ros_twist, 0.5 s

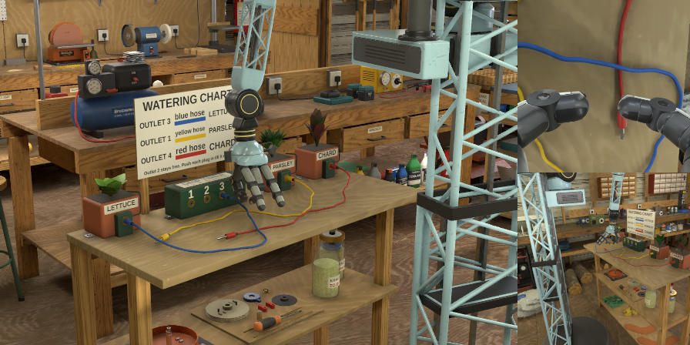R 409 411 81, -10 -1 -99, -99 -11 10, 25, tips 0 -25 157, 30 125 157, 0 23 160, -30 124 157. Base. Camera -1471 1229 735, 88 -40 -27, -41 -91 0

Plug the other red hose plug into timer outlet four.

twist: {linear: {x: -0.082, y: 0.118, z: -0.045}, angular: {x: 0.00, y: -0.08, z: 0.16}}
gripper: {position: 0.026}
thumb: {thumb_x: 0.000, thumb_y: 0.000, thumb_z: 0.000}
index: {index_x: 0.000, index_y: 0.000, index_z: 0.000}
middle: {middle_x: 0.000, middle_y: 0.000, middle_z: 0.000}
ring: {ring_x: 0.000, ring_y: 0.000, ring_z: 0.000}
cmd_vel: {linear: {x: 0.000, y: 0.000}, angular: {z: 0.000}}
